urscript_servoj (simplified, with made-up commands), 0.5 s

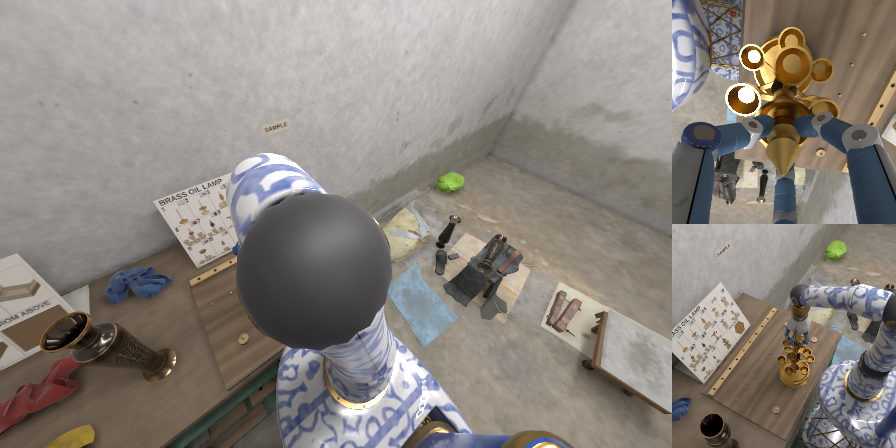R joints 72 -13 67 126 13 60 7, 367 10 313, 0 0 -100, 95 -33 0, 19, tips 0 -18 145, 15 9 145, -15 10 145. Torso joints 584. Base. Camera 4 104 826, 53 -40 -75, -60 -80 0
servoj([1.2574, -0.2191, 1.1684, 2.1939, 0.2295, 1.0473, 0.1174])
rq_move(221)
set_thumb([0.000, -0.018, 0.145])
set_index([0.015, 0.009, 0.145])
set_middle([-0.015, 0.010, 0.145])
set_torso([0.584])
set_base([0.000, 0.000, 0.0000])

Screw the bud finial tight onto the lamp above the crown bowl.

servoj([1.3237, -0.2697, 1.2024, 2.1913, 0.2852, 1.0688, 0.3178])
rq_move(218)
set_thumb([0.000, 0.011, 0.126])
set_index([-0.019, -0.012, 0.116])
set_middle([0.019, -0.011, 0.116])
set_base([0.000, 0.000, 0.0001])
